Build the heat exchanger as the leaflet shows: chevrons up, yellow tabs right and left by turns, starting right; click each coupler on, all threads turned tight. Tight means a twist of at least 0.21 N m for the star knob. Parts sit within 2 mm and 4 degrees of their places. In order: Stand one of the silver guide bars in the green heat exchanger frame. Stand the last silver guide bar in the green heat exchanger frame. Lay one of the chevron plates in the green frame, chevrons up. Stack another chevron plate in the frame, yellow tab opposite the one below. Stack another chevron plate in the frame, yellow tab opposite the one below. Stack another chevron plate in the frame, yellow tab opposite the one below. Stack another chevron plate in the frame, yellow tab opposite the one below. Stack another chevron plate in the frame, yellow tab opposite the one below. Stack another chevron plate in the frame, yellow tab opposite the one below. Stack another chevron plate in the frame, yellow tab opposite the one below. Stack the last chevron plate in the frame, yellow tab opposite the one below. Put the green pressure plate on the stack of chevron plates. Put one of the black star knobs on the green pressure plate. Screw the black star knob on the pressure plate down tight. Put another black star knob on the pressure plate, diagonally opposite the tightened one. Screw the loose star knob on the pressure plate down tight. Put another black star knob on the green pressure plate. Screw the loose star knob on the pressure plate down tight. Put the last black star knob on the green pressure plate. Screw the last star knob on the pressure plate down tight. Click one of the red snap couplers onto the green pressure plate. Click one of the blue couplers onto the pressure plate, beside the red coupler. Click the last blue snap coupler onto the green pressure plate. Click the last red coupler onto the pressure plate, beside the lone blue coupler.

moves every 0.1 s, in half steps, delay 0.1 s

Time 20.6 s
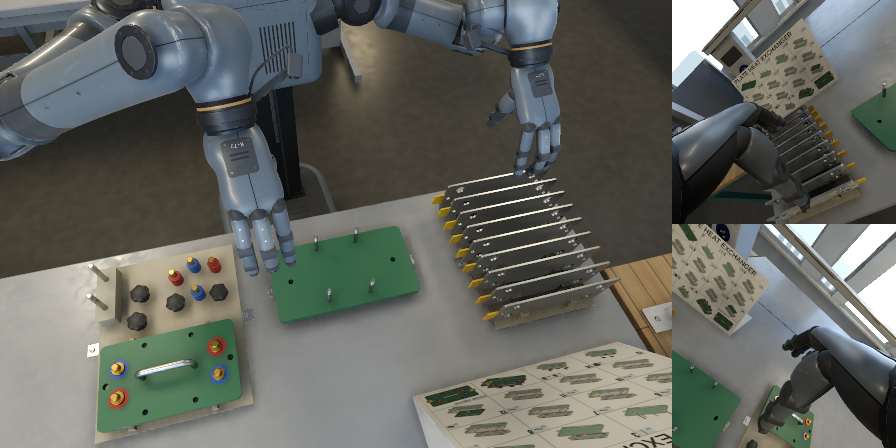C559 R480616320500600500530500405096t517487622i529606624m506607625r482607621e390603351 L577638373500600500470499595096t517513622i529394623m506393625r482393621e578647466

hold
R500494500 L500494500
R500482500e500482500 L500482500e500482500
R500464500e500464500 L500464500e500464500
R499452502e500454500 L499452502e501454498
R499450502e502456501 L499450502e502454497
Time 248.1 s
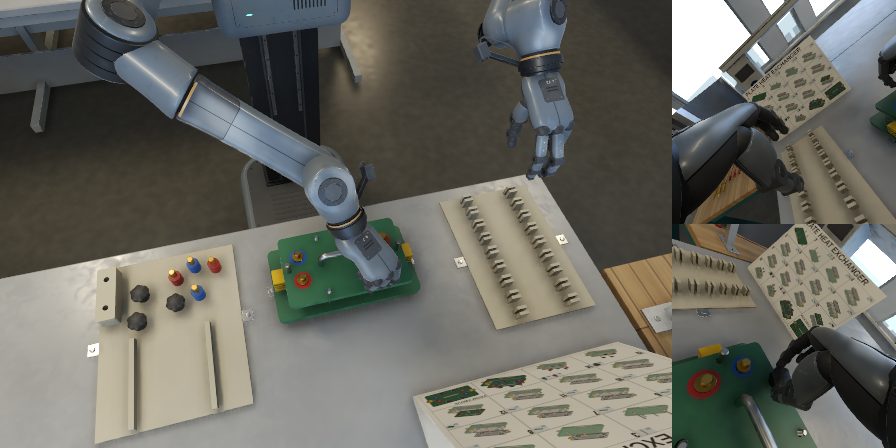C559 R520675327500600500570499428015t516524623i525566625m506545564r486543557e426591376 L585641370504598483476518595067t516495624i527412625m506412625r487460567e596578488

Rt500498500i500502500
Rt501493500i501508500m500499503r500499503
Rt501495500m500500506r500498506
Rm500500506r500498506
Rm500500506r500499505
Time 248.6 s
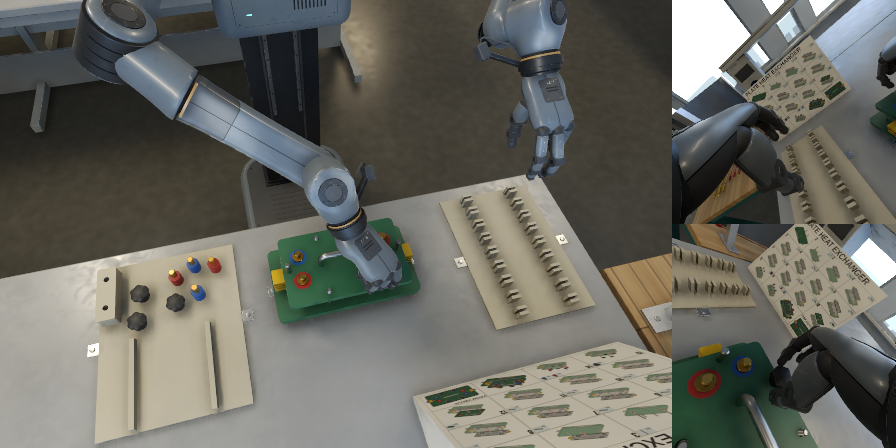C559 R520675327500600500570500428024t516518623i526574625m506544567r487541560e426591376 L585641370504598483476518595067t516495624i527412625m506412625r487460567e596578488

Rm500499505r500500504
Rm500499504
R505498496r500500502
R520498487
R534498488
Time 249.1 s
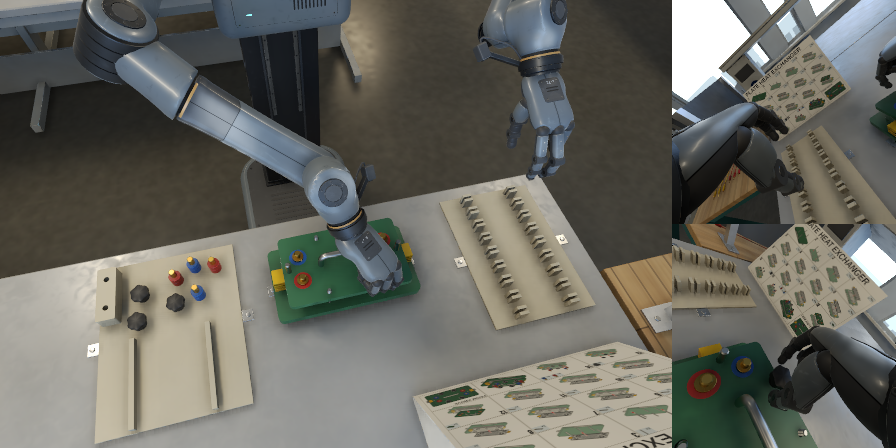C559 R521675327500600500570500428026t516517623i526576625m506543574r487540566e426591376 L585641370504598483476518595067t516495624i527412625m506412625r487460567e596578488

R546500502
R548500509t502507500e545506506
R543500499t502511500
R528500486t501509500
R505500476t500504500
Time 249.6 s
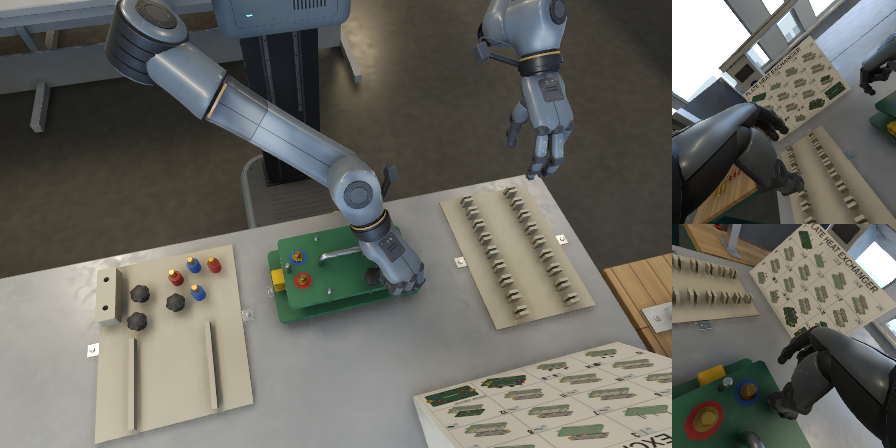C559 R531675326500600500570500428027t517516624i526576625m506543574r487540567e437593378 L585641370504598483476518595067t516495624i527412625m506412625r487460567e596579488

R485498469t500499500
R468498466
R455500469499500502500t498497500
R447502478t495494500
R446506495t493488501 L494498498
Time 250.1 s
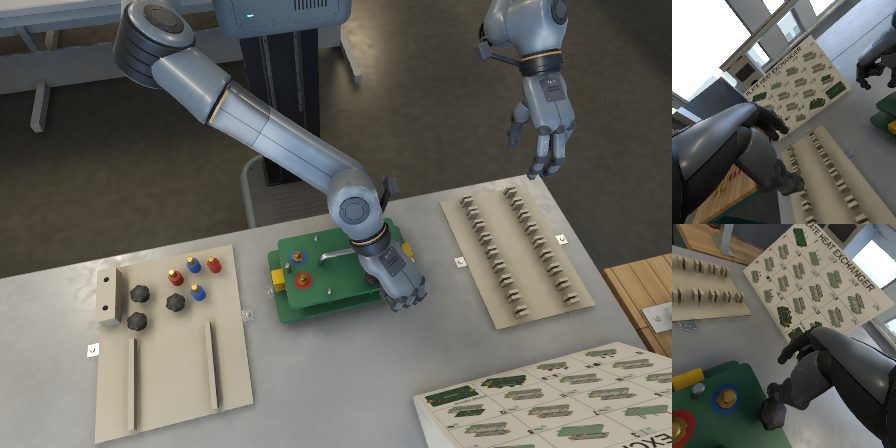C559 R528675319501600500570499428017t522526623i526576625m506543574r487540567e436594377 L586641370504598483475518595067t516495624i527412625m506412625r487460567e596578489

R459508515t494484501e466488495
R486506529t497484501e478488499
R517500535t499490500e499490502
R535502536t502500500 L505502504
R547500530t503505500 L505502504
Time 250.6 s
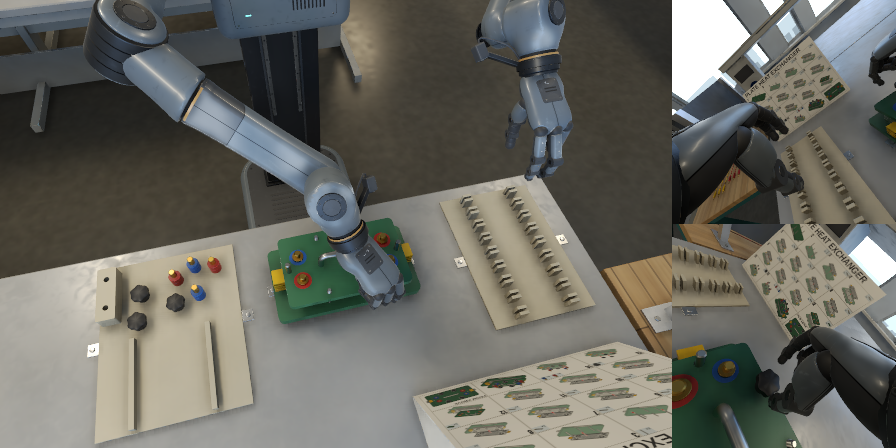C559 R521675322500600499569500428031t513511623i526576625m506543574r487540567e430592377 L584641369504598483476518595067t516495624i527412625m506412625r487460567e596579488

R550500523t506510501
R544498505t506514501
R530500487t503512500
R506500475t501504500 L501500498
R482500467t499499500 L497498498
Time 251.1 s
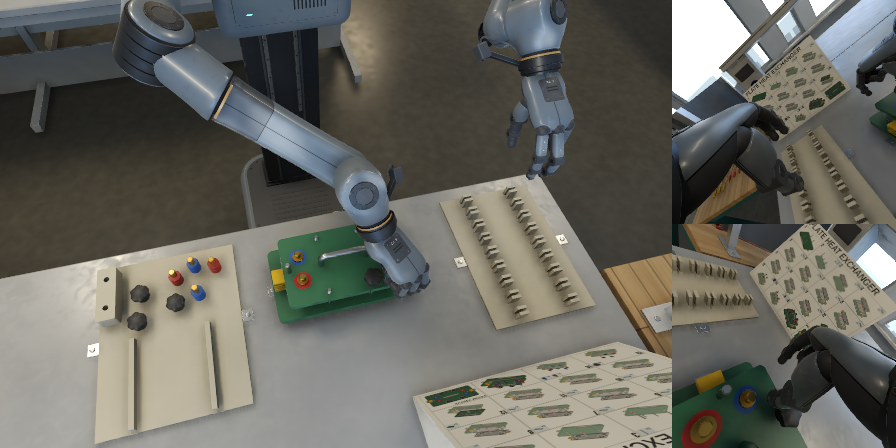C559 R532675326500600500570500428024t518518624i526576625m506543574r487540567e438594378 L585641370504598483476518595067t516495624i527412625m506412625r487460567e596578488

R465500467
R457500471
R445502477t495493500e463490493 L498500499
R446504492t493488501e463486493
R460506513t493483501e466490495 L493496500
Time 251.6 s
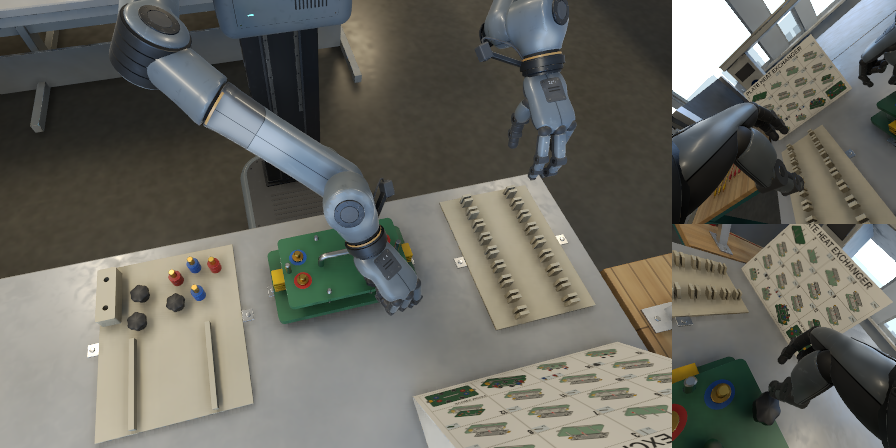C559 R526675318500600499570499428013t521529622i526576625m506543574r487540567e434594377 L586642370504598483475517595067t516495624i527412625m506412625r487460567e596578489

R486504529t497483501e480492497
R515500536t499489500 L500500503
R535500536t502500500 L505502504
R546502532t503505500 L506502502
R549500521t506510500
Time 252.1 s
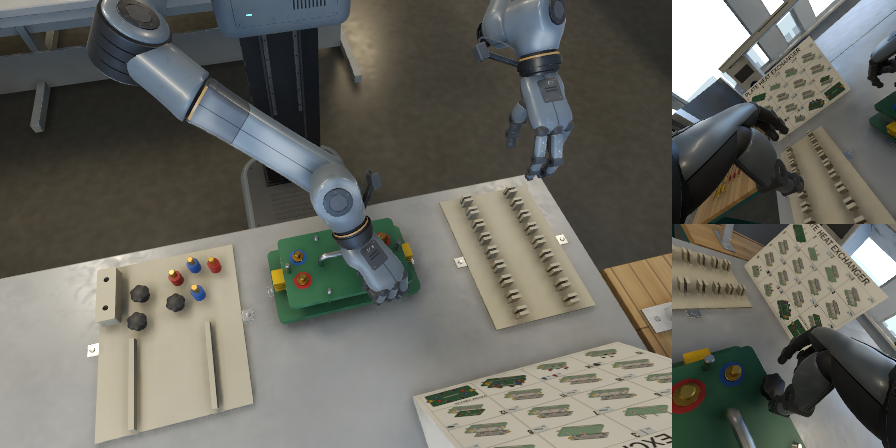C559 R523675324500600499569500428035t512508623i526576625m506543574r487540567e431592377 L584641369504598483476518595067t516495624i527412625m506412625r487460567e596578488

R545500503t506513500 L502500501
R530502487t503512500
R506502475t501504500
R482498467t499499500e500500500 L497500498
R465498467e482494497
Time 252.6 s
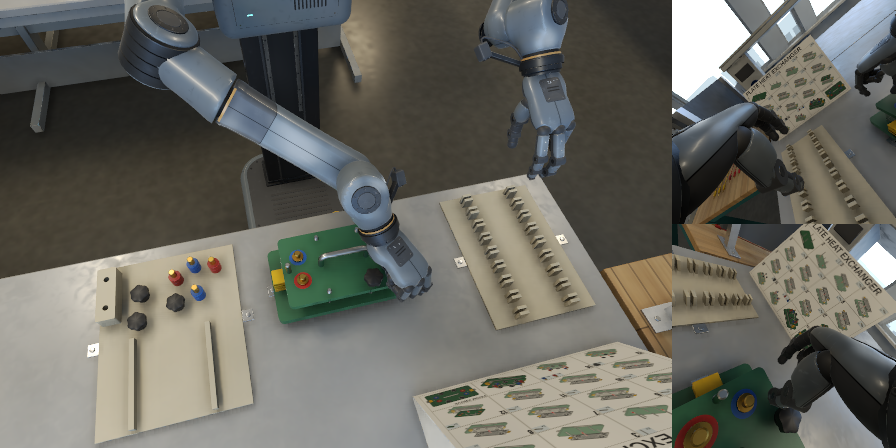C559 R532676324499600500570500428023t518520623i526576625m506543574r487540567e439595378 L585641370504598483476518595067t516495624i527412625m506412625r487460567e596578489

R455500469e475496494
R445502477t494493501e463492493
R446502492t492487501 L494498498
R460506513t493483502 L491496498
R486504529t497483501
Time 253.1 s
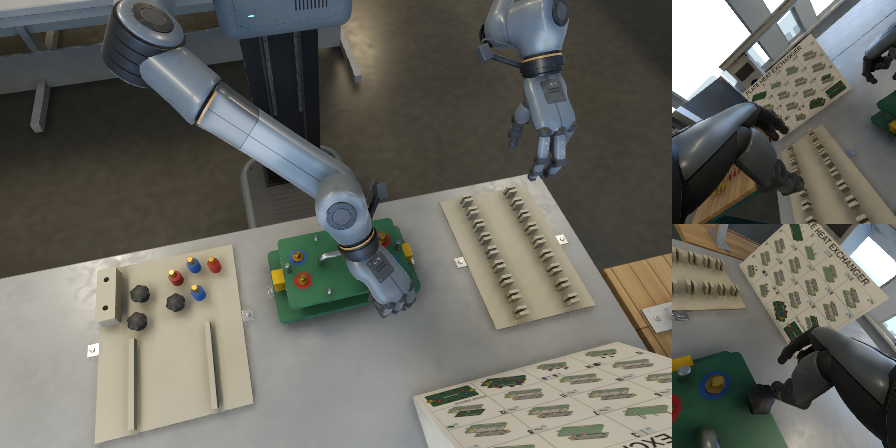C559 R523675318500600499569500428016t516527622i526576625m506543574r487540567e432593377 L585642370504598483476517595067t516495624i527412625m506412625r487460567e596579488

R515500536t499490500 L502500504
R537500535t502501500 L506502505
R547500530t503506500
R550500523t506511500e540502507 L502500501
R545500503t506514500
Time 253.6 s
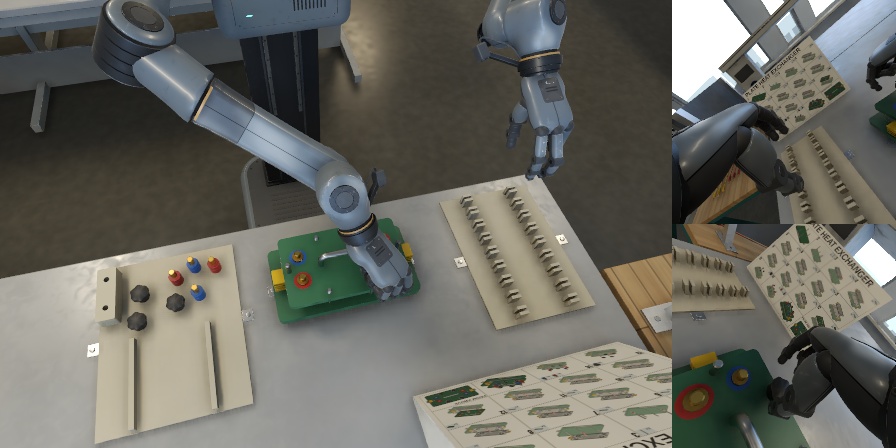C559 R526676326499600500569500428037t512506623i526576625m506543574r487540567e432593377 L584641370504598483476518595067t516495624i527412625m506412625r487460567e596579488

R530500487t504512500
R506500475t501503500
R482498467t499499500 L497498498
R465498467t498497500
R455500469
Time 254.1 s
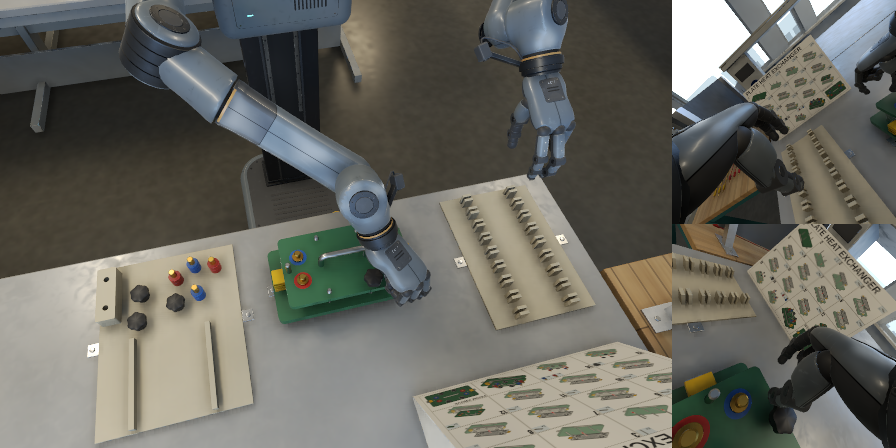C559 R531676322500600500570500428023t519520623i526576625m506543574r487540567e439595378 L585641370504598483476518595067t516495624i527412625m506412625r487460567e596578488

R446502475t494493501
R446504492t493487501 L496498499
R459506515t494483501e466486495 L493498500
R486504529t497483501
R517500535t499490500
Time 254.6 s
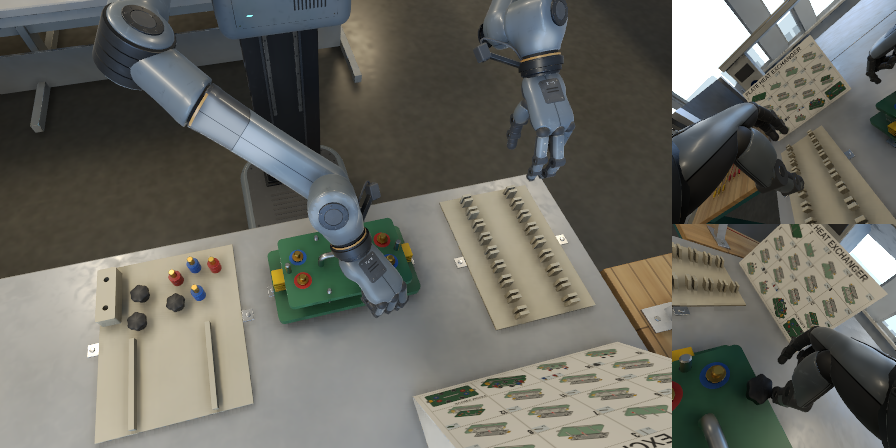C559 R521676319500600500569500428024t515519623i526576625m506543574r487540567e430593377 L584641369504598483476518595067t516495624i527412625m506412625r487460567e596579488

R535502536t502501500 L505500504
R546502532t503506500 L505500504
R549500521t506511501
R545498503t506514500
R530500487500500500500t504512500
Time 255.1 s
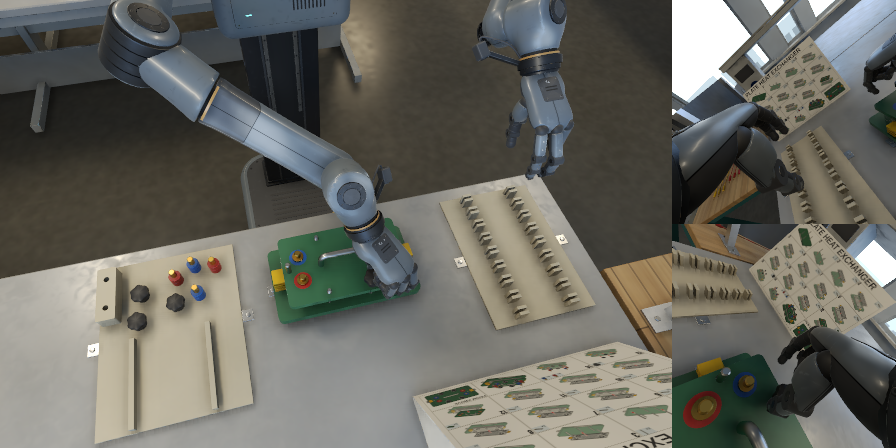C559 R528676327500600500570500428033t515510624i526576625m506543574r487540567e434594377 L584641370504598483476518595067t516495624i527412625m506412625r487460567e596578488

R506502475t501504500e519502504 L501502498
R482500467t499499500 L497500498
R465498467t498497500
R454500471
R445502477t495492500 L498498499
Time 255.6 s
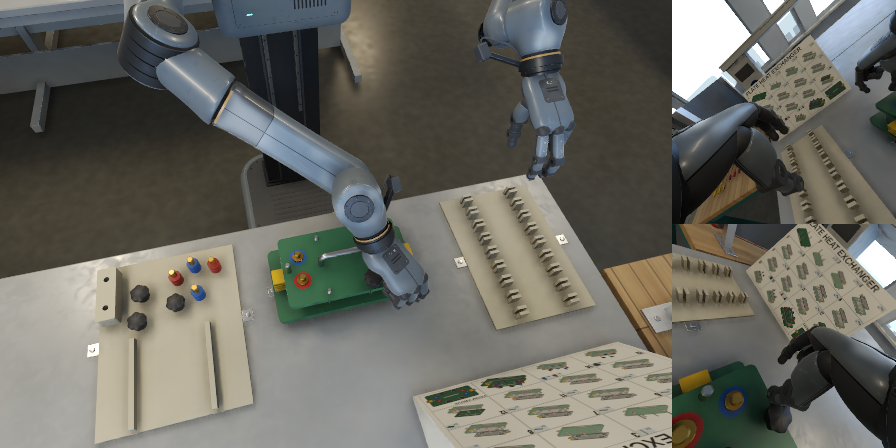C559 R530676321500600500570500429019t521524623i526576625m506543574r487540567e438595378 L585641370504598483475518595067t516495624i527412625m506412625r487460567e596578488

R448504489t493487501 L494496498
R466506499t494482502 L491496498
Rt497484501
R502500504t500495500 L503500502
R506500502t502503500 L508502503
